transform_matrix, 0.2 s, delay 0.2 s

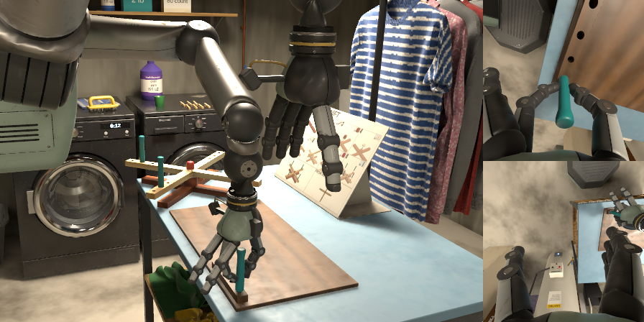R 415 -338 379, 0 0 -100, 0 100 0, 126, tips 0 -75 145, 23 74 147, 0 74 147, -23 74 147. L 430 -76 65, -1 0 -100, 96 26 0, 11, tips 0 16 144, 23 -97 134, 0 -12 146, -23 -98 133. Base. Camera 82 -922 580, 36 89 -29, 93 -37 2
right matrix: -1.000 0.000 -0.002 0.415 0.000 1.000 0.002 -0.338 0.002 0.002 -1.000 0.379; gripper: 0.126; thumb: 0.000 -0.075 0.145; index: 0.023 0.074 0.147; middle: 0.000 0.074 0.147; ring: -0.023 0.074 0.147
left matrix: -0.264 0.964 -0.005 0.430 0.964 0.264 0.002 -0.076 0.003 -0.005 -1.000 0.065; gripper: 0.011; thumb: 0.000 0.016 0.144; index: 0.023 -0.097 0.134; middle: 0.000 -0.012 0.146; ring: -0.023 -0.098 0.133
base: 0.000 0.000 0.000

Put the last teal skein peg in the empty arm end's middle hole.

right matrix: -1.000 0.000 -0.001 0.415 0.000 1.000 0.000 -0.338 0.001 0.000 -1.000 0.379
left matrix: -0.264 0.964 -0.005 0.429 0.964 0.264 0.002 -0.076 0.003 -0.004 -1.000 0.100; gripper: 0.000; thumb: 0.000 -0.007 0.132; index: 0.023 -0.087 0.140; middle: 0.000 0.023 0.124; ring: -0.023 -0.089 0.140
